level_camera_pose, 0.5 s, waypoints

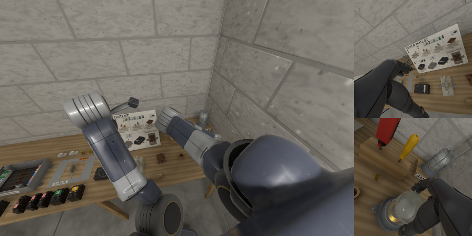R 175 707 496, 1 100 1, -4 -1 100, 88, tips 15 -5 124, 24 98 126, 6 99 125, -10 40 66, -22 39 59. L -247 366 304, 0 100 0, 59 0 -81, 96, tips 15 12 123, 21 -106 124, 4 -106 125, -13 -107 122, -28 -104 102. Base. Camera 836, 0 67 74, 100 0 0
R544677374501600501496499600088t500500500i500500500m500500500r500500500l500500500 L438592326500600500559500419096t500500500i500500500m500500500r500500500l500500500 B500500500

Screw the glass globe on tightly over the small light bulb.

R543677374500600500410500544089l501500499
